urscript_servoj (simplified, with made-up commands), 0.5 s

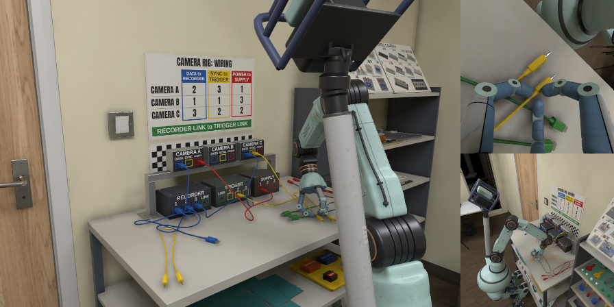R joints 28 14 104 5 84 -123, 284 -145 858, -49 25 -83, 3 96 27, 17, tips 0 -16 132, 14 8 132, -14 10 132. Torso joints 91. Base. Camera -403 773 1296, 77 -61 -20, -62 -79 0
servoj([0.4834, 0.2358, 1.8215, 0.0873, 1.4734, -2.1503])
rq_move(225)
set_thumb([0.000, -0.016, 0.132])
set_index([0.014, 0.008, 0.132])
set_middle([-0.014, 0.010, 0.132])
set_torso([0.091])
set_base([0.000, 0.000, 0.0000])

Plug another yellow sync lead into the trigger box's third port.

servoj([0.4817, 0.2386, 1.8249, 0.0888, 1.4737, -2.1523])
rq_move(243)
set_thumb([0.000, -0.011, 0.132])
set_index([0.010, 0.006, 0.132])
set_middle([-0.009, 0.005, 0.133])
set_base([0.000, 0.000, -0.0001])
